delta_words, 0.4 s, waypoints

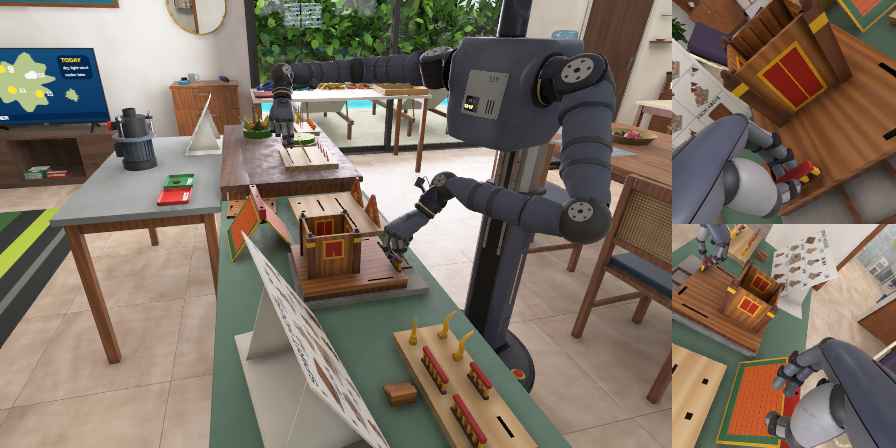R -150 330 1252, 0 100 -1, 8 -1 -100, 23, tips 15 28 124, 24 65 125, 6 65 125, -10 40 66, -22 39 59. L 167 540 908, -2 100 -1, 97 2 25, 5, tips 17 -36 124, 24 -56 125, 7 -56 125, -10 -43 56, -22 -42 51. Base. Camera 632, 0 44 90, 100 -1 0

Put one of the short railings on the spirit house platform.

R right 0 close 1t500499500i500500500m500500500r500500500l500500500 L down 5 close 5t500498500i499501500m500501499r500500500l500500500 B500500500
